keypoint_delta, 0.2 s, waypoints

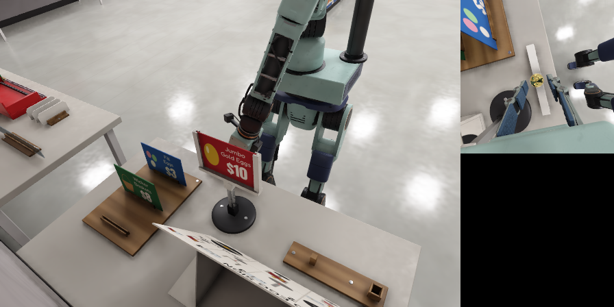R -48 705 694, -30 94 14, 54 5 84, 50. Base. Camera 1513, -6 68 74, 100 8 0

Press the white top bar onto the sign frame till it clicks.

R495516503500501500499501500 B500500500
